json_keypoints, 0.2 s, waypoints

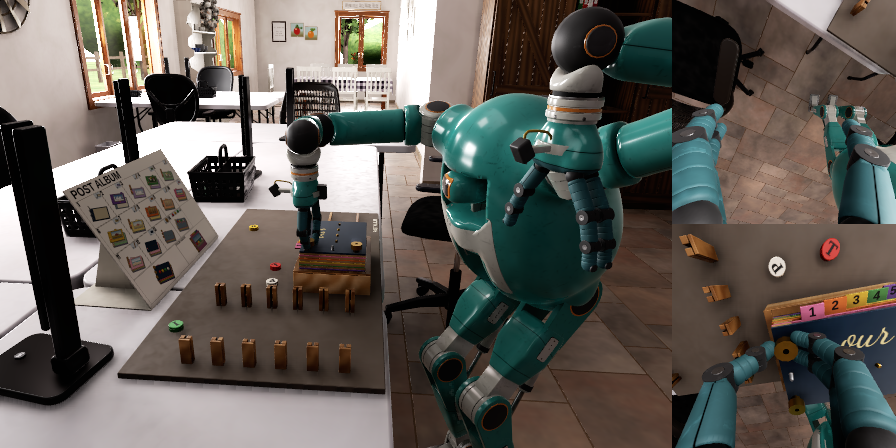R 499 -69 872, -4 0 -100, -52 -85 2, 15, tips 0 -16 145, 12 15 146, -12 16 146. L 319 423 1053, 0 0 -100, 0 -100 0, 126, tips 0 75 145, 12 -74 147, -12 -74 147. Base. Camera 776 847 1275, -33 -88 -35, -94 35 1
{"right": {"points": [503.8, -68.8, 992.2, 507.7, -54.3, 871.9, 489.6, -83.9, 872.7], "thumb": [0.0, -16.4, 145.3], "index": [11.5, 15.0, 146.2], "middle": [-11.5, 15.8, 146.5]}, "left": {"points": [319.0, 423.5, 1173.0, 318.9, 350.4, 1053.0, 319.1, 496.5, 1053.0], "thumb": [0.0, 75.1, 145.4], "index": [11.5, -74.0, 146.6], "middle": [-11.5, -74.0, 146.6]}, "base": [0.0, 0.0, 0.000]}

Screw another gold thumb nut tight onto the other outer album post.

{"right": {"points": [505.4, -72.5, 989.2, 509.1, -66.3, 869.0, 491.7, -76.1, 869.6], "thumb": [0.0, -5.4, 141.3], "index": [11.5, 6.7, 143.2], "middle": [-11.5, 6.3, 143.2]}, "left": {"points": [319.4, 423.5, 1173.0, 319.3, 350.5, 1053.0, 319.5, 496.6, 1053.0]}}
